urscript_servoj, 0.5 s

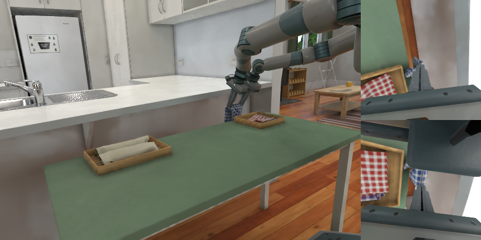R joints 71 21 -85 62 55 -59 -41, 851 -154 103, 46 3 -89, 89 0 46, 2. L joints 82 -5 -116 43 79 -48 -29, 849 -46 103, 46 -4 -89, 89 1 46, 2. Torso joints 738. Base. Camera -260 1013 413, 82 -51 -25, -54 -84 -5
servoj([1.2417, 0.3601, -1.4907, 1.0880, 0.9663, -1.0309, -0.7142]) # right
rq_move(250) # right
servoj([1.4328, -0.0905, -2.0291, 0.7472, 1.3751, -0.8464, -0.5111]) # left
rq_move(251) # left
set_torso([0.738])
set_base([0.000, 0.000, 0.0000])

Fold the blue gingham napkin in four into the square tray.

servoj([1.2347, 0.4312, -1.4892, 1.1647, 0.9461, -1.0274, -0.7027]) # right
rq_move(249) # right
servoj([1.4400, -0.1497, -2.0693, 0.7268, 1.3765, -0.8505, -0.4520]) # left
rq_move(252) # left
